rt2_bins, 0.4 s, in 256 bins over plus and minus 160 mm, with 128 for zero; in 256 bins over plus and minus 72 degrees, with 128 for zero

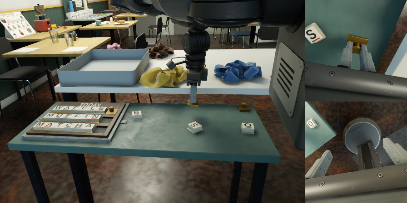R 322 -78 330, 0 0 -100, -26 -97 0, 110. L 515 341 71, 3 2 -100, 100 5 3, 17. Base. Camera -294 274 437, 87 24 -42, 25 -97 -5

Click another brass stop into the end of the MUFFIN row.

0 128 128 128 128 128 128 0 94 212 128 131 126 129 255 128 128 128
